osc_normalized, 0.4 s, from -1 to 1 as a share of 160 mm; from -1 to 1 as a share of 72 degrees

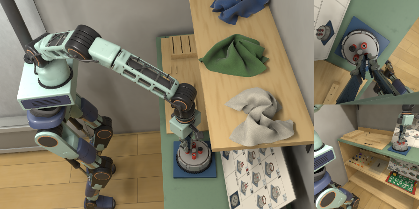R 534 -375 960, 0 1 -100, -74 -67 -1, 7. Base. Camera 476 -1106 2109, -2 63 -77, 99 -8 -9

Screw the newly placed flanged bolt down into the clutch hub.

[-0.002, -0.003, -0.007, -0.003, 0.009, -0.677, 1.00, 0.000, 0.000, 0.000]
